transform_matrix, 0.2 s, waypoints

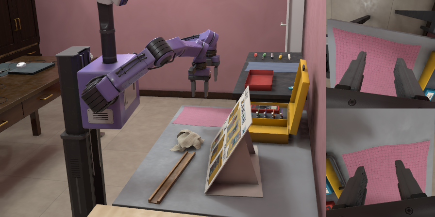R 413 179 161, 0 0 -100, -100 9 0, 48. L 437 453 161, 0 0 -100, 100 -9 0, 48. Base. Camera 622 -1750 756, -19 93 -32, 98 18 -4
right matrix: -0.092 -0.996 0.003 0.413 -0.996 0.092 -0.003 0.179 0.002 -0.003 -1.000 0.161; gripper: 0.048
left matrix: 0.086 0.996 -0.004 0.437 0.996 -0.086 0.005 0.453 0.005 -0.004 -1.000 0.161; gripper: 0.048
base: 0.000 0.000 0.000

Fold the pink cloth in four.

right matrix: -0.092 -0.996 0.003 0.411 -0.996 0.092 -0.003 0.188 0.003 -0.003 -1.000 0.130
left matrix: 0.095 0.995 -0.004 0.436 0.995 -0.095 0.005 0.446 0.004 -0.004 -1.000 0.130
